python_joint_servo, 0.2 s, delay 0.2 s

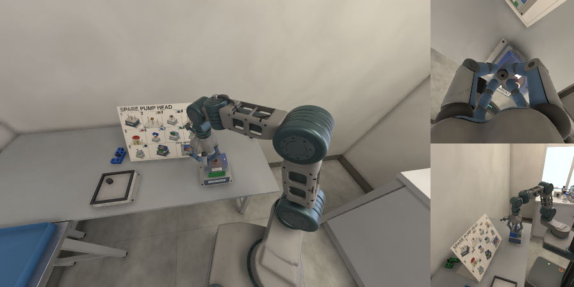R joints 17 -82 15 95 0 71 142, 379 298 1005, 0 0 -100, 23 -97 0, 32, tips 0 -26 158, 26 0 157, 0 25 158, -26 0 157. Torso joints 571. Base. Head 12 49. Camera 16 178 1540, 65 13 -75, 20 -98 0
arm.servo_j([0.299, -1.437, 0.254, 1.653, 0.000, 1.237, 2.474])
arm.gripper.move(0.032)
arm.move_thumb(0.000, -0.026, 0.158)
arm.move_index(0.026, 0.000, 0.157)
arm.move_middle(0.000, 0.025, 0.158)
arm.move_ring(-0.026, 0.000, 0.157)
torso.move(0.571)
base.move(0.000, 0.000, 0.000)
head.move(0.202, 0.851)

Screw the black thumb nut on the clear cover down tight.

arm.servo_j([0.298, -1.428, 0.249, 1.655, -0.018, 1.238, 1.577])
arm.move_index(0.027, 0.000, 0.157)
